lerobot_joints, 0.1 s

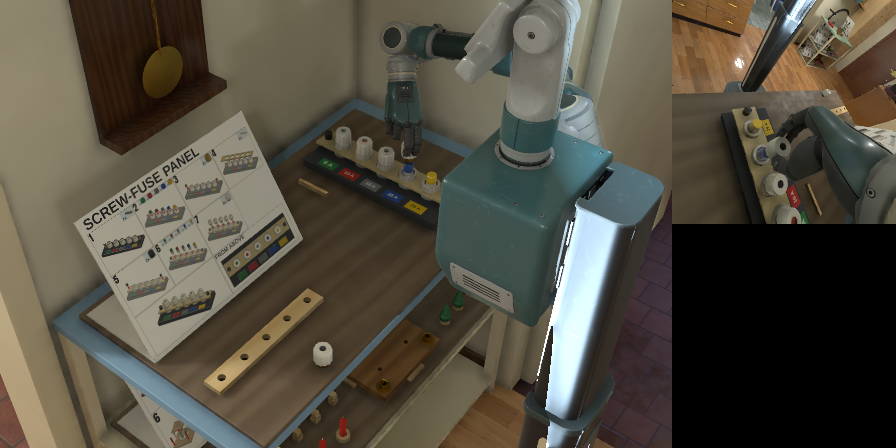R joints 65 58 -73 64 110 -103 -126, 476 -374 143, 0 1 -100, -66 75 1, 27, tips 15 26 124, 24 68 125, 6 67 125, -10 43 56, -22 41 51. Torso joints 759. Base. Camera -354 931 1309, 46 -58 -67, -79 -62 0
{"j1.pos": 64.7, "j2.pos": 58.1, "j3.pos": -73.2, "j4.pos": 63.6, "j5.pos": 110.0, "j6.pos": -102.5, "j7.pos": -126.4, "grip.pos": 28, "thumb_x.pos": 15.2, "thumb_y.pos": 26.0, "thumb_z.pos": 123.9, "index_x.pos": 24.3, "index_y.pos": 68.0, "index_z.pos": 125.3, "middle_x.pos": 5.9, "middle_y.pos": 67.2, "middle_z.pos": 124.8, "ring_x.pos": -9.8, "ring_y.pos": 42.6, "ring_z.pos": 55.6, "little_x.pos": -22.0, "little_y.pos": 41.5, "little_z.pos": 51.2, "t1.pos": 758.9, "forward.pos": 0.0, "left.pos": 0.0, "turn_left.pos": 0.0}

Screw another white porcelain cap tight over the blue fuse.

{"j1.pos": 63.8, "j2.pos": 57.5, "j3.pos": -73.2, "j4.pos": 62.7, "j5.pos": 109.6, "j6.pos": -101.7, "j7.pos": -127.2, "grip.pos": 12, "thumb_x.pos": 17.2, "thumb_y.pos": 45.3, "thumb_z.pos": 118.1, "index_x.pos": 22.7, "index_y.pos": 57.1, "index_z.pos": 122.3, "middle_x.pos": 5.7, "middle_y.pos": 58.1, "middle_z.pos": 121.7, "ring_x.pos": -10.0, "ring_y.pos": 42.0, "ring_z.pos": 55.7, "little_x.pos": -21.4, "little_y.pos": 40.7, "little_z.pos": 51.6, "t1.pos": 758.9, "forward.pos": 0.0, "left.pos": 0.0, "turn_left.pos": 0.0}
